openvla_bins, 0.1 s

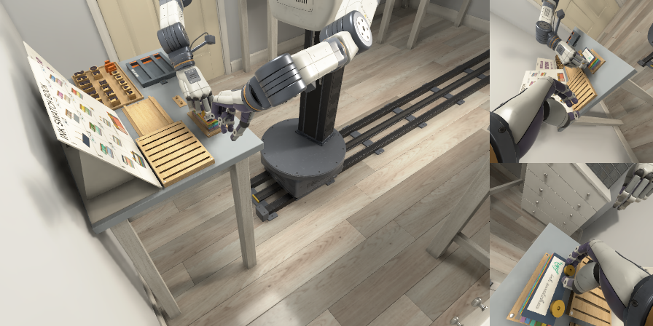R -120 -157 986, 6 69 73, 52 60 -61, 27, tips 15 26 124, 23 68 125, 6 68 125, -10 40 66, -21 39 60. L -32 -73 749, -25 72 64, 54 66 -53, 13, tips 15 -33 125, 24 -60 125, 7 -61 126, -10 -40 66, -21 -39 60. Base. Camera 1467, -6 -69 -72

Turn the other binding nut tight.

128 128 128 127 105 106 72 128 128 128 128 128 128 128 128 128 128 128 128 128 128 128 128 128 128 128 128 128 36 128 128 128 128 128 128 128 128 128 128 128 128 128 128 128 128 128 128
